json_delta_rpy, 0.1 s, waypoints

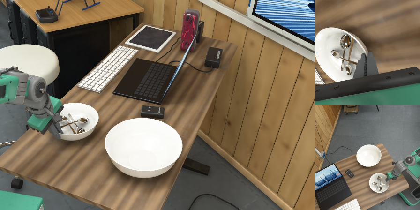R 135 425 48, 10 34 -93, -29 -89 -35, 4. Camera 565 -477 908, -9 80 -60, 98 16 7

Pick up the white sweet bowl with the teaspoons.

{"arm": {"position": {"x": 2.5, "y": -1.3, "z": 21.9}, "rotation": {"roll": 0.1, "pitch": -0.6, "yaw": 0.1}, "grip": 0.00}}
